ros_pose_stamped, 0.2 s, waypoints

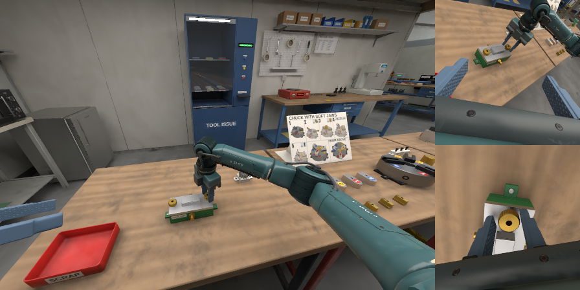R 525 -67 74, 1 0 -100, -93 -37 -1, 36. L 352 240 276, 54 -75 -39, -67 -66 34, 110. Base. Camera 119 -19 504, 87 -18 -46, -21 -98 0
right_pose: {position: {x: 0.5249, y: -0.0672, z: 0.0741}, orientation: {x: -0.829, y: 0.560, z: -0.004, w: 0.004}}
right_gripper: {position: 0.0363}
left_pose: {position: {x: 0.3520, y: 0.2404, z: 0.2760}, orientation: {x: 0.799, y: -0.236, z: 0.437, w: 0.339}}
left_gripper: {position: 0.1100}
base: {forward: 0.0000, left: 0.0000, turn_left: 0.000}

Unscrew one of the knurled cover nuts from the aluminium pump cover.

right_pose: {position: {x: 0.5249, y: -0.0671, z: 0.0741}, orientation: {x: -0.672, y: 0.741, z: -0.004, w: 0.003}}
base: {forward: -0.0002, left: 0.0000, turn_left: 0.000}
